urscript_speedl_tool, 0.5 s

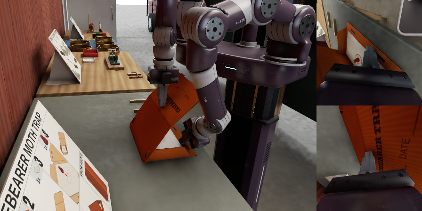R 25 341 868, 0 100 1, 97 0 25, 0. L 112 481 853, -32 69 65, 31 72 -62, 0. Base. Camera 498, 1 38 93, 100 -4 0

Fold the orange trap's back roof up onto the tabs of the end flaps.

speedl(in_tool([0.001, 0.010, 0.007, 0.00, 0.00, 0.00]), a=5) # right
rq_move(255) # right
speedl(in_tool([0.000, 0.000, 0.000, 0.00, 0.00, 0.00]), a=5) # left
rq_move(254) # left
set_base([0.000, 0.000, 0.000])
